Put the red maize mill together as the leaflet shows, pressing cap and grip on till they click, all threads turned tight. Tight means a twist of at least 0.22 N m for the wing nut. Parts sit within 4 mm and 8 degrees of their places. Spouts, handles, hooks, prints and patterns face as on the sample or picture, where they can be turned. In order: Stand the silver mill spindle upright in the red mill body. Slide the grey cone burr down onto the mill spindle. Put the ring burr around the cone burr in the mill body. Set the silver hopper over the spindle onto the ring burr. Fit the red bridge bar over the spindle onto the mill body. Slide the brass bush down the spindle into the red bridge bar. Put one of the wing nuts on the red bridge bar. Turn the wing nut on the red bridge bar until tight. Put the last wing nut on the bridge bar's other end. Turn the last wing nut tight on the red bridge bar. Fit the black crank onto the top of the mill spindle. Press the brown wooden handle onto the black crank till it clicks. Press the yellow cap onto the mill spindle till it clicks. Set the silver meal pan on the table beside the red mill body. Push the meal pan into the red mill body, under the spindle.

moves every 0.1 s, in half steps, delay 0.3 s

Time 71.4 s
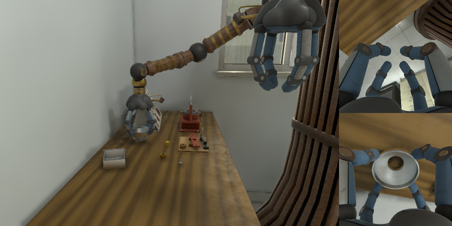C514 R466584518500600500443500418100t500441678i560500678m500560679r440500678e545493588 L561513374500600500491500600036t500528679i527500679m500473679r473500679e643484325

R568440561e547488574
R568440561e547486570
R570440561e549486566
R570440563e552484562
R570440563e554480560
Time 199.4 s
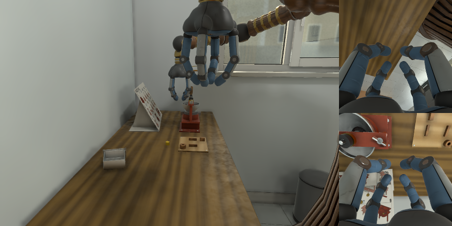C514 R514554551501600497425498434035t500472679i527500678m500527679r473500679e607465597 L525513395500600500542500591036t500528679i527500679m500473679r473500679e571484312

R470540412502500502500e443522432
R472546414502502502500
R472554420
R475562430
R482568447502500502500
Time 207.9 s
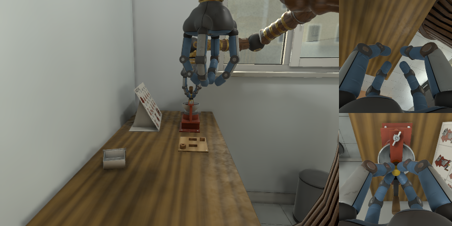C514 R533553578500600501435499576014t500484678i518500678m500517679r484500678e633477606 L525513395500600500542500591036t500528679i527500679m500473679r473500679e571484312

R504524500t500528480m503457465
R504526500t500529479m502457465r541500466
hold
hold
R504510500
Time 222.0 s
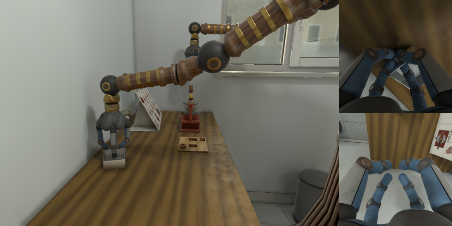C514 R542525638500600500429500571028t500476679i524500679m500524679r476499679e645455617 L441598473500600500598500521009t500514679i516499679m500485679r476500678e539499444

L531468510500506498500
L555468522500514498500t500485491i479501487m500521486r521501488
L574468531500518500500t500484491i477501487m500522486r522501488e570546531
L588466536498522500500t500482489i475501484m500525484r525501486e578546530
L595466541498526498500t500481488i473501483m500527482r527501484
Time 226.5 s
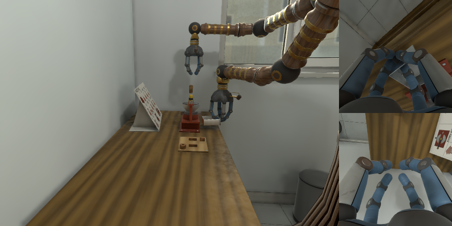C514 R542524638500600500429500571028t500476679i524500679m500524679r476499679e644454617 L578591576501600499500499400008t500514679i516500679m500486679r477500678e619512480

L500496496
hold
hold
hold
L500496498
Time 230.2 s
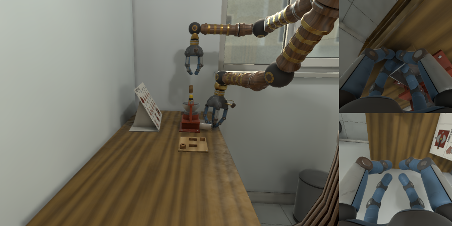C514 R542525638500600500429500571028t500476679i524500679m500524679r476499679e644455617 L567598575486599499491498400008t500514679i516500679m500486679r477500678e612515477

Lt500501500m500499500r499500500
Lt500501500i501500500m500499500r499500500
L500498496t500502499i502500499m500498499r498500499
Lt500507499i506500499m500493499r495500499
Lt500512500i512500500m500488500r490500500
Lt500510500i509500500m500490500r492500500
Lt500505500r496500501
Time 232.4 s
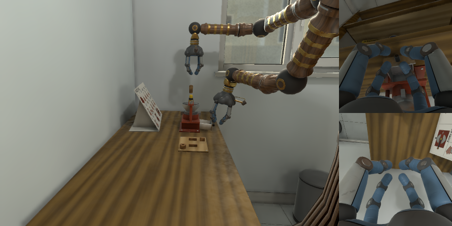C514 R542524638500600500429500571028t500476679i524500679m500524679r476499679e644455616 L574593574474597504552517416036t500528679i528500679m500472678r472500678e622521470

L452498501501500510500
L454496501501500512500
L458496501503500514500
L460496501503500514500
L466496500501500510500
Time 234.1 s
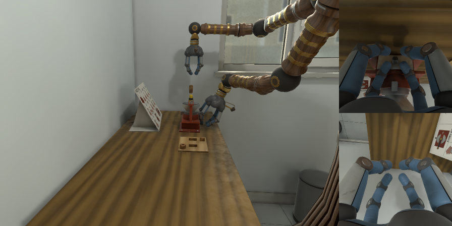C514 R542524638500600500429500571028t500476679i524500679m500524679r476499679e644455617 L555594576456590505558532425036t500528679i528500679m500472679r472500679e616520472

L541432493498500470500
L535428492496500470500e504474528
L518452495497500482500
hold
L500498496498498498500
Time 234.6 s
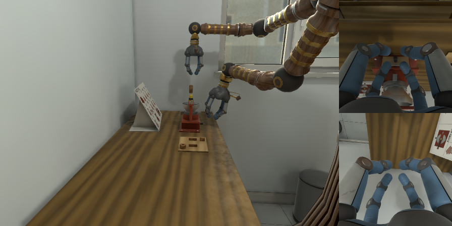C514 R542524638500600500429500571028t500476679i524500679m500524679r476499679e644455617 L566582574475597504562519424036t500528679i528500679m500472679r472500679e619520472

hold
hold
hold
hold
hold
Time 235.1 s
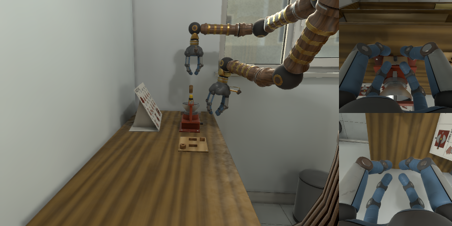C514 R542525638500600500429500571028t500476679i524500679m500524679r476499679e644455616 L568578574481598502563514424036t500528679i528500679m500472679r472500679e619517475

hold
hold
hold
hold
hold
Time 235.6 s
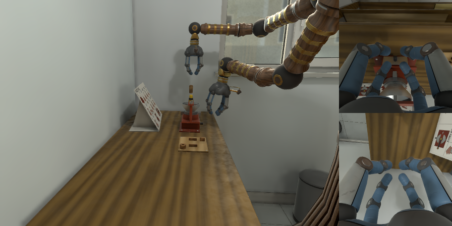C514 R542524638500600500429500571028t500476679i524500679m500524679r476499679e644455617 L568578574481598502563514424036t500528679i528500679m500472679r472500679e619517475

hold
hold
hold
hold
hold
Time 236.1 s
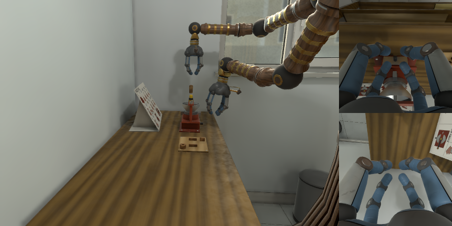C514 R542524638500600500429500571028t500476679i524500679m500524679r476499679e644455616 L568578574481598502563514424036t500528679i528500679m500472679r472500679e619517475

done
